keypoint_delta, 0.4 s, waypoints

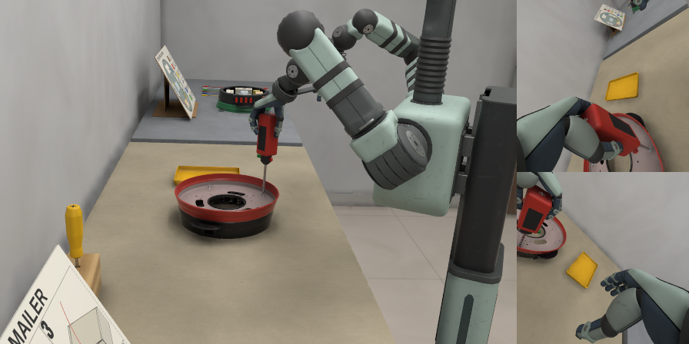R 152 334 1640, -1 100 0, -99 -1 16, 70, tips 12 -2 104, 17 81 106, 3 81 105, -11 81 102. L 43 386 1428, -1 100 1, 77 1 -63, 37, tips 13 -13 104, 17 -61 105, 3 -63 105, -11 -56 102. Base. Camera 611, 2 33 94, 100 -5 0

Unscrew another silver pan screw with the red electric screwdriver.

R499500500500501501500501501t500500500i500501500m500500500r500500500 L499509499491499507513500488t502470492i500515496m500510498r501503499 B500500500
